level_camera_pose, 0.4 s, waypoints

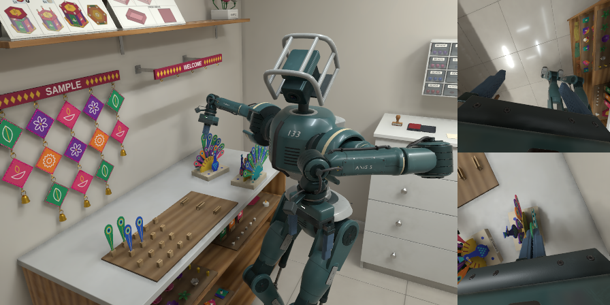R -156 666 1912, -26 92 -29, -74 0 67, 1. L 182 551 763, 0 100 0, -51 0 86, 110. Base. Camera 1632, -1 37 93, 100 3 0
R461666728474592471426500567001 L546638441500600500449500586110 B500500500

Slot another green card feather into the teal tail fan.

R461667728474592471426500567024
